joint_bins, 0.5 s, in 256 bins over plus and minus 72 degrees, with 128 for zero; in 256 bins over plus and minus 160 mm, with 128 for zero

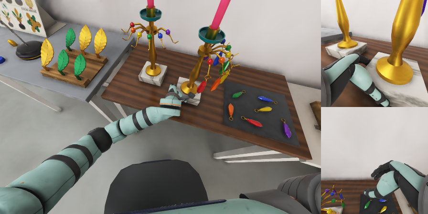R joints 92 120 -24 110 137 -114 126, 410 -398 482, 45 35 -82, 62 -78 0, 36, tips 12 15 105, 18 63 106, 4 64 106. L joints 55 5 -55 95 17 -89 140, 517 -159 21, 27 -67 -69, -93 -37 0, 81, tips 6 15 101, 15 -93 102, 3 -90 105. Torso joints 148. Base. Head -6 47. Camera 198 -6 476, 47 -7 -88, -10 -99 3

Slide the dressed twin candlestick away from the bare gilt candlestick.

127 127 129 127 129 126 129 115 128 128 128 128 128 128 128 128 128 132 125 127 122 128 130 130 253 133 124 129 129 132 129 128 128 128 128 128 128 128 128 128
